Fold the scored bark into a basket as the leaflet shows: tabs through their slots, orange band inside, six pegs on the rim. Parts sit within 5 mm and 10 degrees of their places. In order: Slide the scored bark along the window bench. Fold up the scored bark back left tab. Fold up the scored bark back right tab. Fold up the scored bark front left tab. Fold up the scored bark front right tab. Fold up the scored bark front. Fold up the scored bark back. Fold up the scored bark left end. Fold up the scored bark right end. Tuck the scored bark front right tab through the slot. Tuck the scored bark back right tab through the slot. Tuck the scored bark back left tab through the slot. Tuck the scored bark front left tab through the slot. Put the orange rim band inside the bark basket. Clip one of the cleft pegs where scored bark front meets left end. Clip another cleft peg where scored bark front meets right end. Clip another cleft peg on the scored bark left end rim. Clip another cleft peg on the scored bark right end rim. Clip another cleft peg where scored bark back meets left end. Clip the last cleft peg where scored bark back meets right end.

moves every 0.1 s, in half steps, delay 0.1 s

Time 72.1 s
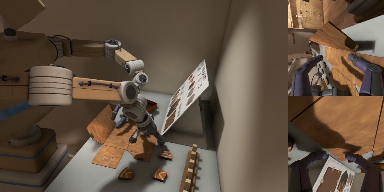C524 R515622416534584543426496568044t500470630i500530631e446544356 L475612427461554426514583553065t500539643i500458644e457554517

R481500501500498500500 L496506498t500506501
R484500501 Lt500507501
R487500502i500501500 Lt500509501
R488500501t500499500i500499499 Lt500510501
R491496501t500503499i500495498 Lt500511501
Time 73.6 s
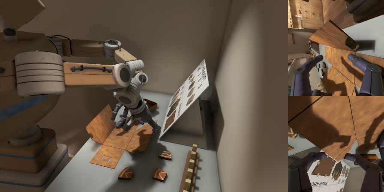C524 R508607417530584545425492565045t500468630i500529630e443534351 L474612427461554426514583554065t500540643i500458644e457554517

R455462505509488523500
R451468500510488525500t500507498
R446478491510486525500t500505500e493488483
R443482484510486525500t500502501 Lt500518500
R440490476510488525500t500499502
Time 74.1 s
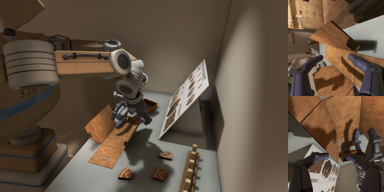C524 R496599416510584553421474556037t500476627i500529630e441530349 L474612427461554426514583553066t500540643i500458644e457554517

R439498474509490523500t500497503
R439506474506492523500t500495504
R441506478506492520500t500495503
R444508482507494517500t500496501
R450514488507494514500
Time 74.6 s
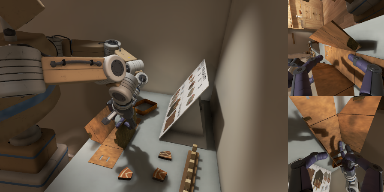C524 R480599410489580559424455547042t500471631i500529630e439531339 L474612427461554426514583554066t500540643i500458644e457554517

R455520495508494512500
R460522498507494510500
R470520502505496507500
R478516503505498504500
R487510502 Lt500518499
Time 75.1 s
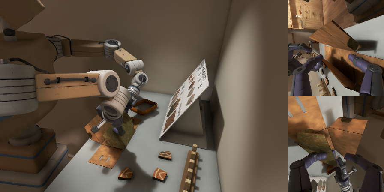C524 R470605410480575562426446541043t500469631i500529630e438536332 L474612427461554426514583554066t500540643i500458644e457554517

R494500502t500500499
R497486502 Lt500519500
R497472502 Lt500518500
R497454499
R497442499
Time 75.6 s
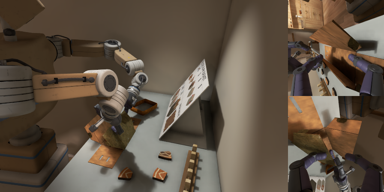C524 R469601410479575563427446541043t500469630i500529630e437536331 L474612427460554426514583554066t500541642i500458644e458554516

R498448501 L498504501
R498458501t500501500 L498498501
R499476498498502501500 L499488506501498497500
R498492494496506501500t500507500i500494500 L501480509504496495500t500505499i500506492e498476511
R496508483490520500500t500513500i500488500 L504476517513494491500t500488494i500512487
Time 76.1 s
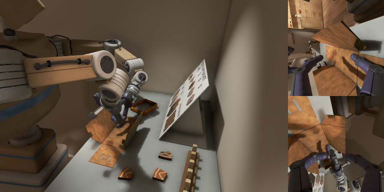C524 R469591409481576562428446543040t500472630i500528630e435530331 L475610428463556426515582555074t500551642i500460642e457551518

R492520471484534499500i500488500e482500466 L508472526520492484500t500480488i500511488
R492530460480546499500t500508500i500493500e477500460 L511472534529490478500t500484489i500510493
R494536453476554500500i500495500e479500466 L514478539533488475500t500492493i500509498
R494542448473560499500t500495500i500497499e483498475 L517484542537486472500i500512500
R494542448472562498500t500501497i500488494 L518492544538484471500t500497499i500511500
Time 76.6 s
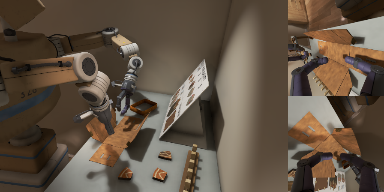C524 R469601398507587549455459579017t500483630i500516630e429530321 L480605437484580442523560576035t500529630i500477631e454534522

R496540452472560498500t500500499i500498499 L517506542537484472500t500495500i500505500
R496540452472560498500t500507498i500492497 L517522542538486474500t500491500i500504500
R496540452473560499500t500502502i500505503 L518534541538486474500t500498500i500503499
R497540453474558498500 L517540539537486472500t500495497i500511494
R497534461477552499500e526492552 L514540534533486475500t500497500i500501500
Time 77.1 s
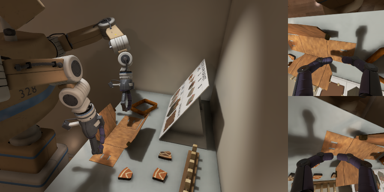C524 R469613383527595515507483598011t500485629i500513629e432528326 L486612450513595473521524595019t500522629i500487629e453526515

R497528468480542499500 L510532529527488479500t500496501
R498518480486528500500 L506520520519494485500t500496502
R498508489493516500500 L503510512510496490500t500498499i500502499
R497502495497508499500 L501504504505498497500t500494496i500510494
L498500501t500498500i500499500
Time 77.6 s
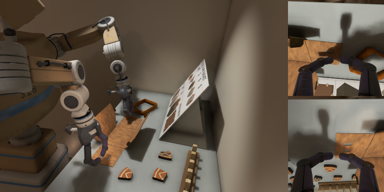C524 R469618377529596498530493595013t500485630i500515630e436528333 L489618455526596488517507598013t500517629i500487629e454526509

Li500496502
hold
Lt500501501
hold
R495498503 L495500503
R489500505500502500500 L492502506500502500500
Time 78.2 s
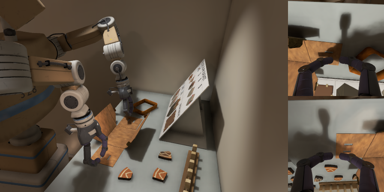C524 R469618377529596498531493595013t500485630i500515630e436528333 L489618455526596489517507598013t500515630i500486630e454526509

R482504510498504501500 L488508511502506499500
R472508516498504501500 L485516513502508499500
R469512519500506500500 L486518512500506500500
R473516514 L491516508
R482516510500502500500 L495512503
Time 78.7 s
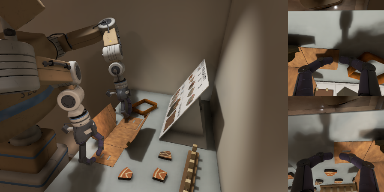C524 R464620380528596496534494594013t500485630i500515630e438528337 L486622457526596488522506597013t500515630i500486630e454527511

R491514508 L498506497
R498508508 L496500491
R502502511 L494500487i500499501
R502500513 L494500487
R502500513 L495500489t500499500
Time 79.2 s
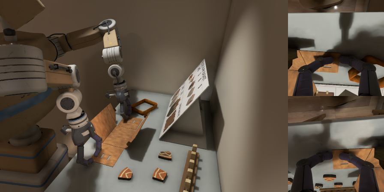C524 R462623383528596495535494594015t500483630i500515630e440530341 L485623457526596488522506597015t500517630i500486630e455529510

L495500489
R501498509t500504500 L496498491t500496499
R500494507t500505499 L495494493t500494499
R500490507t500507499 L495488493
R500482507e495482503 L495480493t500492498
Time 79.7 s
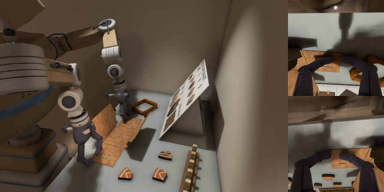C524 R462622384528596495535494594018t500480632i500515630e440530341 L485623456526596489522506597018t500520632i500485631e454528510

R500472507t500509496e490466510 L494472492t500491497
R500464510t500510495e487460509 L494464487t500491496
R501456516t500510494 L493458483t500490495
R505452521504500499500t500511494 L491452477496502501500t500490494e488472494
R508450529509498499500t500511493 L488450472492504503500t500489493e489474498
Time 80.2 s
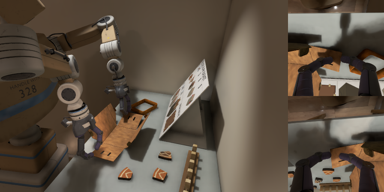C524 R463616384528596495535495594018t500480633i500515630e437522343 L485616455526596489522506597018t500519633i500485631e453524510

R507454534516494499500t500512493 L486454466487506509500t500489493e492484506
R508458536523492501500 L486460466482508512500t500491495
R508464540530490501500 L486464461476512519500
R509468542533488502500t500501501 L484468460474512523500t500498500
R511472541536488507500t500498502 L484472460473512524500t500501502
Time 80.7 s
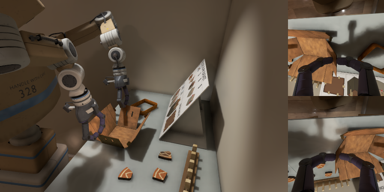C524 R465604393527595512530479593006t500492625i500515630e433518336 L482604447516595475527521594006t500508625i500485631e450520513

R510478539540490509500t500497503 L486478461471510525500t500503503
R509486535549494515500t500496503 L488486465465508531500t500504503
R510494529559496522500t500496503 L491494470458508538500t500505502
R510498522560498524500t500496502 L494498477460506537500t500504502
R506500513551500521500 L495500486467502533500t500504502
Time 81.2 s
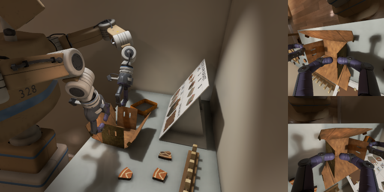C524 R468600405512581557530442576011t500487629i500515630e429537317 L478600435483581444522559578011t500513629i500485631e454533520

R502500506536502517500t500497501 L494500492477500523500
R499498503517502508500 L496500498490500510500
Lt500501500
hold
Lt500499499
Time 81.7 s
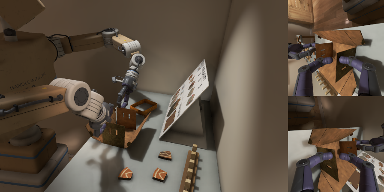C524 R469599407506568573537430562015t500484631i500515630e427544313 L478599433473570434514571569015t500516631i500485631e455539521

R499500506t500501499
R503500515 L497498502
R508504529 L499498506
R511508541499500498500 L500498507
R514516549 L503498508499500498500
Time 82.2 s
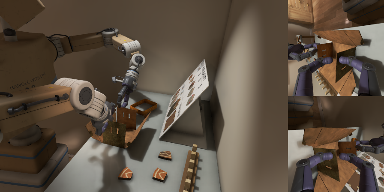C524 R470600411506568573536430562014t500484630i500515630e429544316 L478600434473570434514571569014t500515630i500485631e455539522

R513524551 L503498508
R513532547 L500498507
R510536539 L500498507
R507536532 L498498508
R504534524 L500500510
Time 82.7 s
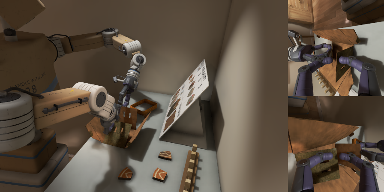C524 R474609423506568573536431562014t500485630i500515630e437549327 L479600436473570433514571569014t500515630i500485631e455539523

R503528515t500500501 L500500510
R501518509 L501500509
R499510506 L500500507
hold
R498500501
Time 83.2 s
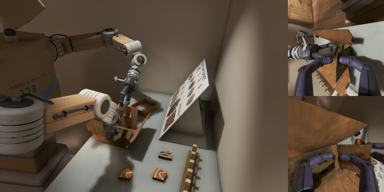C524 R475615427506568573536431562013t500485630i500515630e439553331 L479600438473570433514571569014t500515630i500485631e454539524

hold
R497498499 L498498501
R498492497502500499500
R495480489t500499500e496484491
R491464480
R488452469
